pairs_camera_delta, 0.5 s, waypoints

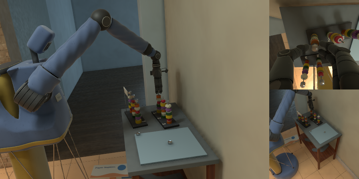R 179 4 1684, 11 95 30, 1 30 -95, 29, tips 0 -26 177, 15 25 178, -15 25 178. Base. Camera 736, -9 -95 -31

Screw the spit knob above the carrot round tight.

position x=-2 y=+0 z=-1 rotation rx=-5.5 ry=-51.0 rz=-16.3 grip=-10 thumb thumb_x=+0 thumb_y=+6 thumb_z=+0 index index_x=+0 index_y=-5 index_z=+0 middle middle_x=+0 middle_y=-5 middle_z=+0 | base forward=+0 left=+0 turn_left=+0.0
